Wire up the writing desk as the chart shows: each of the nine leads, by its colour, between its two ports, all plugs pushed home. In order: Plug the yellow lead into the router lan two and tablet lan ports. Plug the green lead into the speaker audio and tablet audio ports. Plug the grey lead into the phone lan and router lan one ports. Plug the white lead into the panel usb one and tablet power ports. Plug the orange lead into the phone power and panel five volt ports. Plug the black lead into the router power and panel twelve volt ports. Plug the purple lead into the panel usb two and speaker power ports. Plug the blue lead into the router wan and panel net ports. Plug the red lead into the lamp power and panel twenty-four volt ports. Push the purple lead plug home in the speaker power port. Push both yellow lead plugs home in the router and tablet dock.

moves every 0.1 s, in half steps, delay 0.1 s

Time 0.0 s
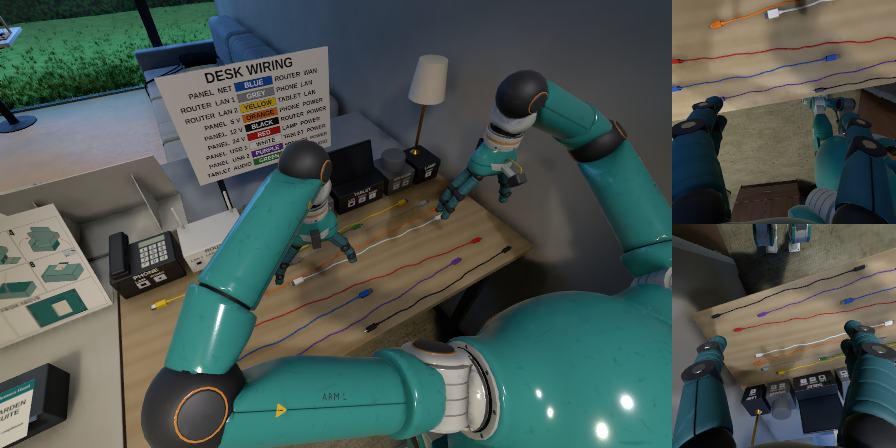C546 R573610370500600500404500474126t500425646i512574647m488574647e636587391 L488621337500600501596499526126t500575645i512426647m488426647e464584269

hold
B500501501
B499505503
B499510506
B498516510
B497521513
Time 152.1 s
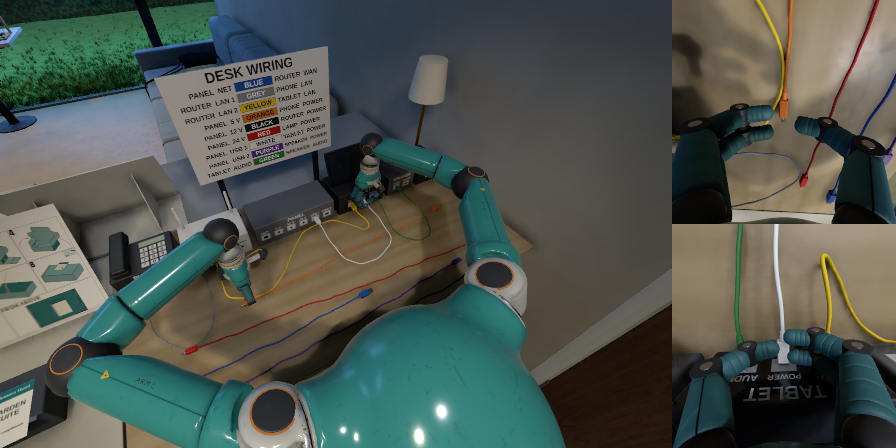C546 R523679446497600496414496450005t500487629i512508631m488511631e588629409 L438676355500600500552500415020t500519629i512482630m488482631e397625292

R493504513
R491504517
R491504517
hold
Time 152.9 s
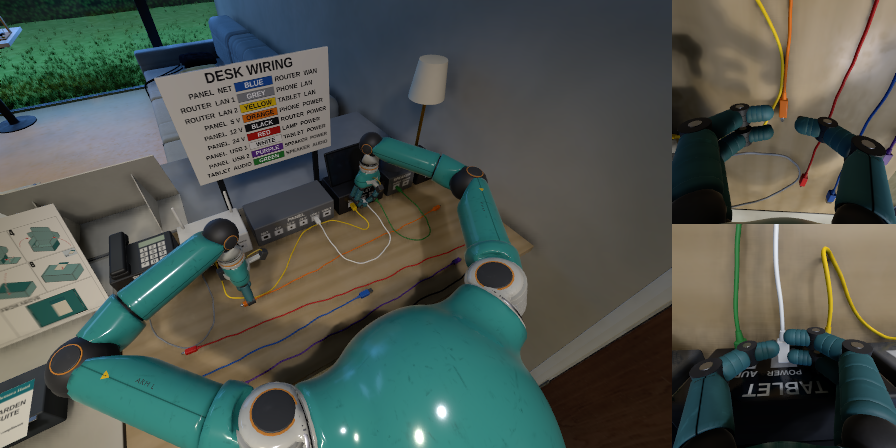C546 R523679447497600497414496450005t500487629i512508631m488511631e587629410 L438676355500600500552500415020t500519629i512482630m488482631e397625292

R498504504
hold
hold
hold
Rt500508495i500493496m500493496 L498498504
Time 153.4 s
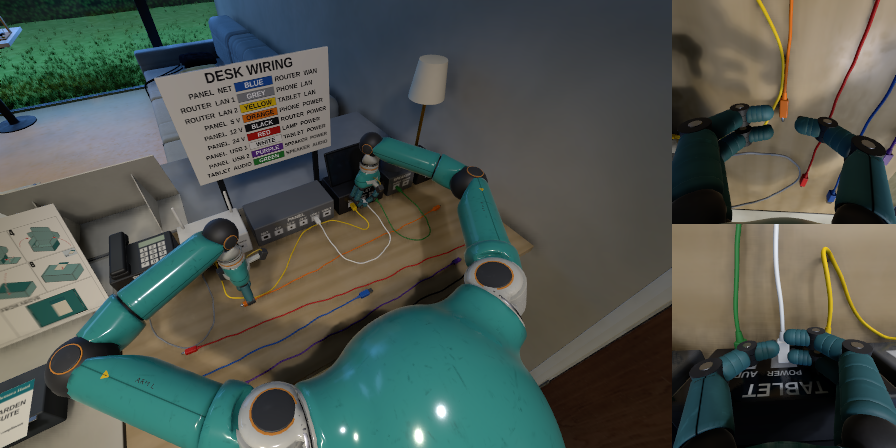C546 R523679447497600497414496450005t500487629i512508632m488511631e587629410 L438676355500600500552500415020t500519629i512482630m488482631e397625292

R498500504t500499500i500499500m500499500 L498496507
R498486501t500498500i500502500m500502500 L495494509
R502466499500502500500t500497500i500503500m500503500 L493492511
R507452489500512500500t500496500i500505500m500504500 L494488512
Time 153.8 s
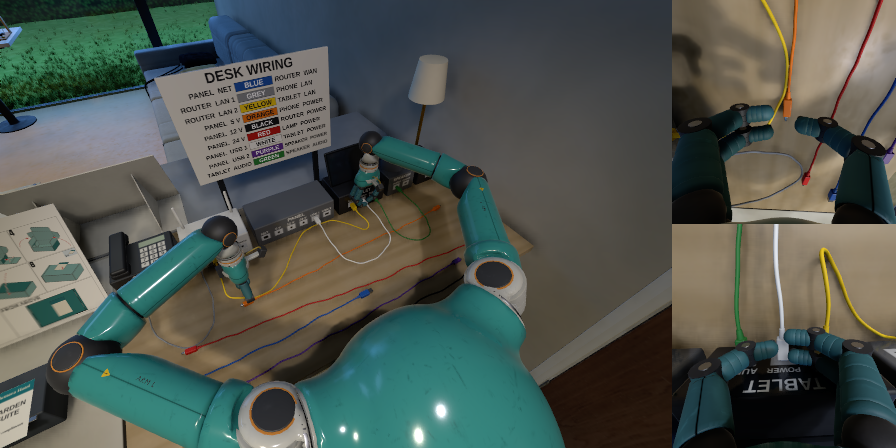C546 R523677447497600497414496450007t500485630i512508632m488511631e587629410 L437675356500600500552500415020t500519629i512482630m488482631e397625293

R516448482500522500500t500495500i500510500m500507500 L494488512
R529458488500530500500i500509499 L491486515
R540472499499534498500i500506499e534476491 L491484517
R549486510499536498500e540482489 L491484517
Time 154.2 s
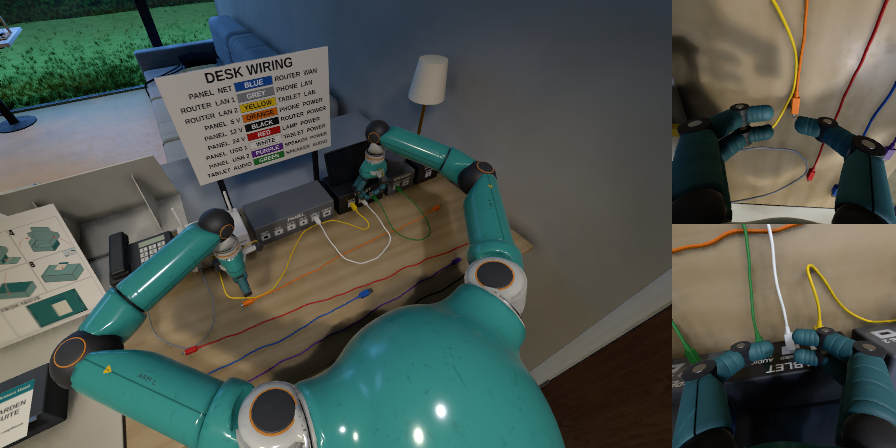C546 R527668444496600498406496466020t500481630i512517631m488518631e591625409 L435672359500600500552500415020t500519629i512482630m488482631e398624294

R551496516500538500500 L491484517e503490508
R552502518500538500500e535500490 L490486516
R552498518500536500500e535500490 L492484516500502500500
R554504516499536498500 L494492512
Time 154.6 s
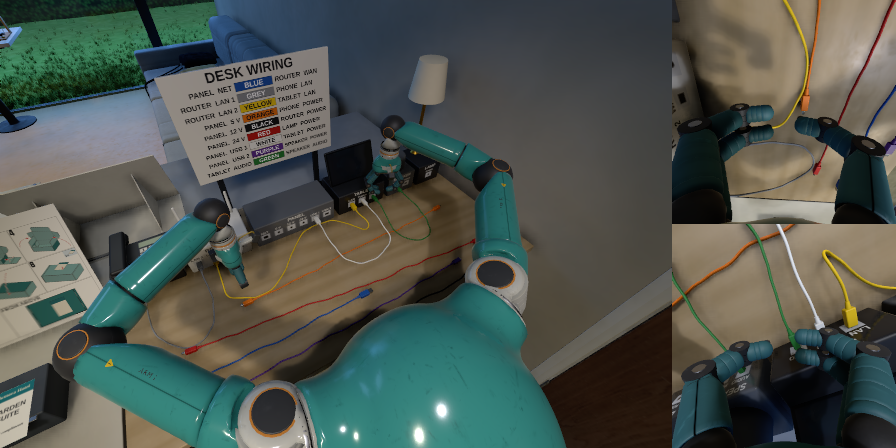C546 R538667448496600498400496494022t500480629i512518631m488519631e599621406 L433669363500600500552500415020t500519629i512482630m488482631e399622297

R550496519502536499500 L493486513
R549500517502532499500 L493492511
R544500517500524500500 L495492509
R526500510500514500500
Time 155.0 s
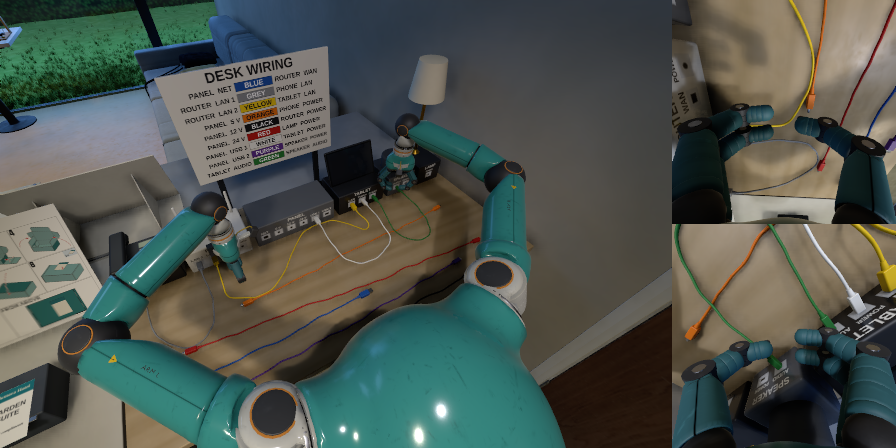C546 R549666452496600500402496518022t500480630i512518631m488519631e606621404 L432667365500600500551500414020t500519629i512482630m488482631e399622299

hold
hold
hold
hold
B499500500
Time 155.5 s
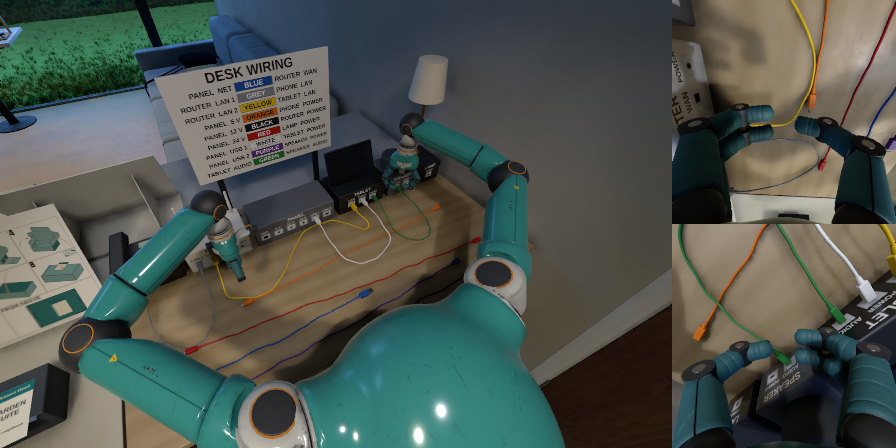C546 R551666452496600500403496522022t500480630i512518631m488519631e608621403 L432666366500600500551500414020t500519629i512482630m488482631e400622299

B490500500
B475500500
B461500500
L504494492 B453500500
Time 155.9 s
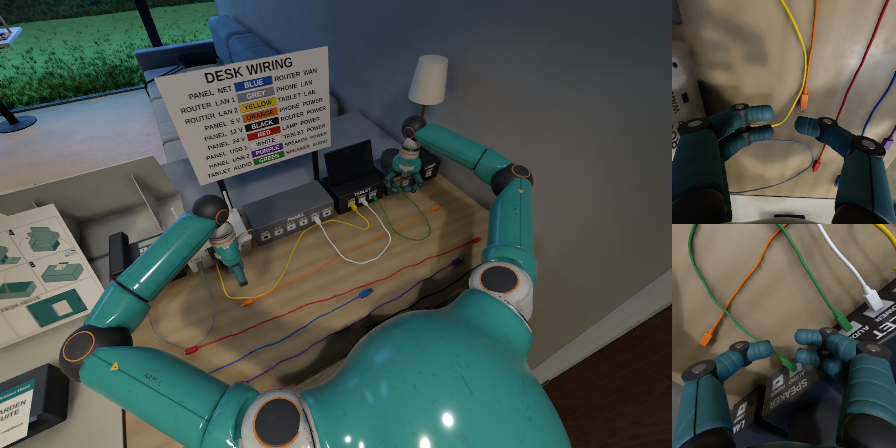C546 R554667447497600499403497522022t500480630i512518631m488519631e610621399 L435667361501600499551499414020t500519629i512482630m488482631e402622295

B455500500
B465500500
R498504504 B481500500
hold
